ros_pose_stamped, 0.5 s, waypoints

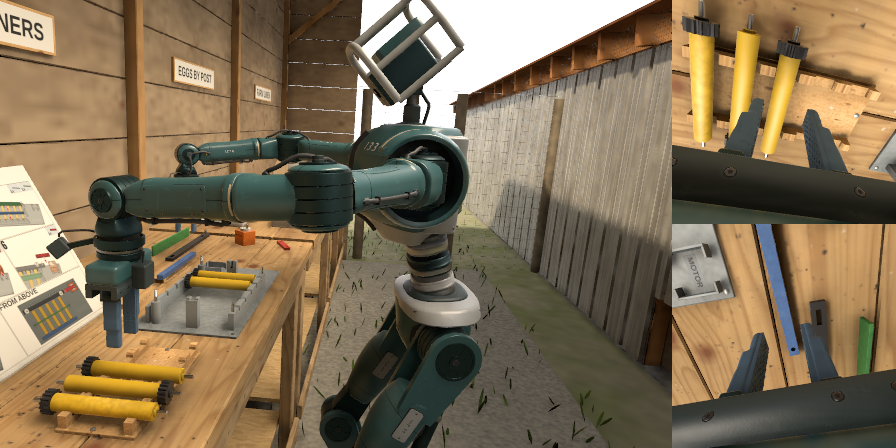R 593 -293 103, 1 5 -100, 100 -7 0, 34. L 524 388 90, 0 0 -100, -13 -99 0, 40. Base. Camera 254 1105 421, -6 -98 -20, -100 5 6
right_pose: {position: {x: 0.5934, y: -0.2929, z: 0.1030}, orientation: {x: -0.731, y: -0.682, z: -0.020, w: 0.017}}
right_gripper: {position: 0.0338}
left_pose: {position: {x: 0.5238, y: 0.3880, z: 0.0902}, orientation: {x: 0.998, y: -0.064, z: 0.000, w: 0.001}}
left_gripper: {position: 0.0403}
base: {forward: 0.0000, left: 0.0000, turn_left: 0.000}

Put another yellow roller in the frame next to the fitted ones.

right_pose: {position: {x: 0.5933, y: -0.2932, z: 0.1029}, orientation: {x: -0.731, y: -0.682, z: -0.020, w: 0.017}}
left_pose: {position: {x: 0.5242, y: 0.3905, z: 0.0312}, orientation: {x: 0.998, y: -0.069, z: -0.002, w: 0.001}}
base: {forward: -0.0001, left: 0.0002, turn_left: 0.000}
